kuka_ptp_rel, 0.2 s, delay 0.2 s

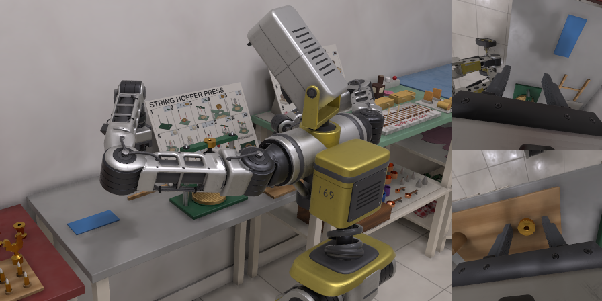R joints 93 55 -112 125 -99 74 -106, 345 -202 27, 0 0 -100, 5 100 0, 54. L joints 112 70 -92 109 103 -105 -53, 384 332 231, 0 0 -100, 100 -6 0, 59. Torso joints 324. Base. Camera -699 970 854, 68 -60 -42, -65 -76 3

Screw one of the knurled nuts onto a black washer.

R: GRIP(18.3)
